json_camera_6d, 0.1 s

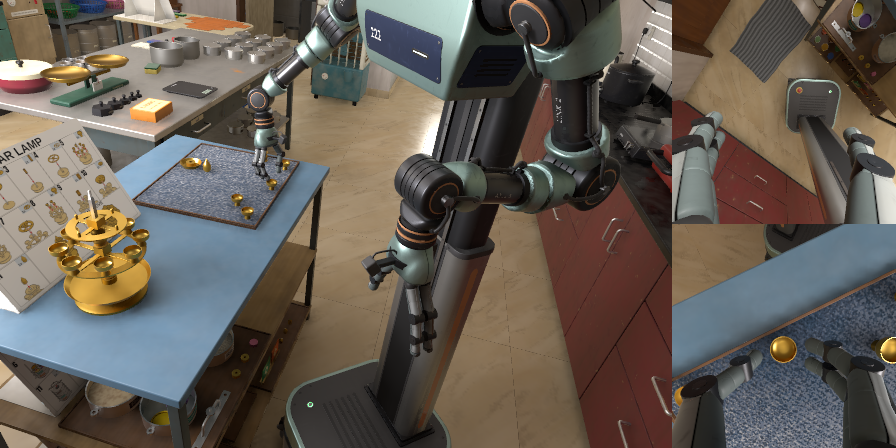R -208 -168 1441, 7 89 45, -57 40 -72, 46, tips 0 -33 146, 12 31 147, -12 31 146. L 99 144 730, -11 83 55, -43 -53 73, 126, tips 0 75 145, 12 -74 147, -12 -74 147. Base. Camera 1526, 10 -83 -55
{"right": {"position": [-0.208, -0.168, 1.441], "rotation": [0.817, 0.207, -0.538, -0.573, 0.400, -0.715], "gripper": 0.046, "thumb": [0.000, -0.033, 0.146], "index": [0.012, 0.031, 0.147], "middle": [-0.012, 0.031, 0.146]}, "left": {"position": [0.099, 0.144, 0.730], "rotation": [-0.898, 0.155, -0.412, -0.427, -0.534, 0.729], "gripper": 0.126, "thumb": [0.000, 0.075, 0.145], "index": [0.012, -0.074, 0.147], "middle": [-0.012, -0.074, 0.147]}, "base": [0.000, 0.000, 0.000]}

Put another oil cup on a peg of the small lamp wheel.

{"right": {"position": [-0.208, -0.161, 1.448], "rotation": [0.817, 0.207, -0.538, -0.573, 0.400, -0.716], "gripper": 0.039, "thumb": [0.000, -0.027, 0.146], "index": [0.012, 0.026, 0.147], "middle": [-0.012, 0.027, 0.146]}, "left": {"position": [0.099, 0.144, 0.730], "rotation": [-0.898, 0.155, -0.412, -0.427, -0.534, 0.730], "gripper": 0.126, "thumb": [0.000, 0.075, 0.145], "index": [0.012, -0.074, 0.147], "middle": [-0.012, -0.074, 0.147]}, "base": [0.000, 0.000, 0.000]}
